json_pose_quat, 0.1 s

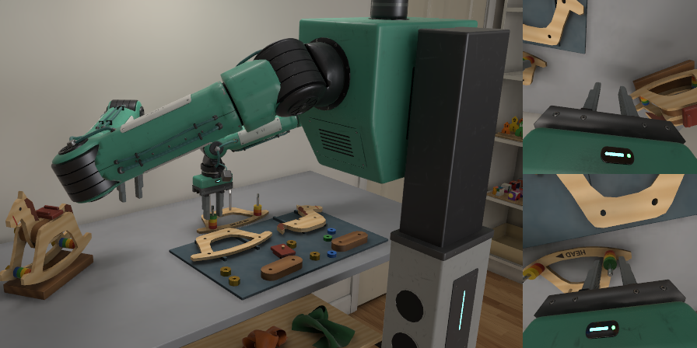R 584 65 52, 0 1 -100, 0 100 1, 34. L 561 334 176, 0 -1 -100, 1 100 -1, 34. Base. Camera -684 951 673, 73 -61 -31, -64 -77 2
{"right": {"position": [0.584, 0.065, 0.052], "rotation": [0.002, 0.002, 1.000, 0.003], "gripper": 0.034}, "left": {"position": [0.561, 0.334, 0.176], "rotation": [0.001, -0.003, -1.000, 0.004], "gripper": 0.034}, "base": [0.000, 0.000, 0.000]}

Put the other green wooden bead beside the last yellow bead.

{"right": {"position": [0.577, 0.065, 0.059], "rotation": [0.002, 0.002, 1.000, 0.004], "gripper": 0.039}}
